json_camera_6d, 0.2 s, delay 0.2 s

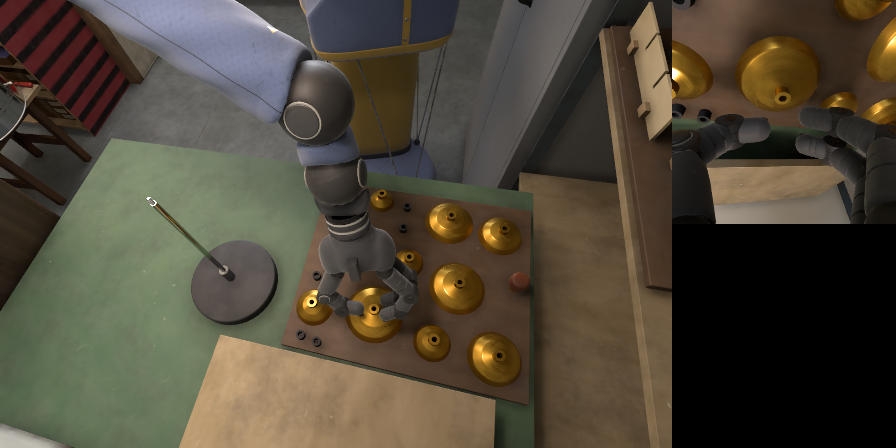R 62 146 614, 24 79 57, 97 -12 -23, 25, tips 0 -25 158, 15 23 160, -15 23 160. Base. Camera 1624, -10 -47 -88
{"arm": {"position": [0.062, 0.146, 0.614], "rotation": [0.113, -0.602, 0.791, 0.965, -0.122, -0.231], "gripper": 0.025, "thumb": [0.000, -0.025, 0.158], "index": [0.015, 0.023, 0.160], "middle": [-0.015, 0.023, 0.160]}, "base": [0.000, 0.000, 0.000]}

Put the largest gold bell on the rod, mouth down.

{"arm": {"position": [0.063, 0.147, 0.617], "rotation": [0.113, -0.602, 0.791, 0.965, -0.122, -0.231], "gripper": 0.025, "thumb": [0.000, -0.025, 0.159], "index": [0.015, 0.023, 0.161], "middle": [-0.015, 0.023, 0.161]}, "base": [0.000, 0.000, 0.000]}
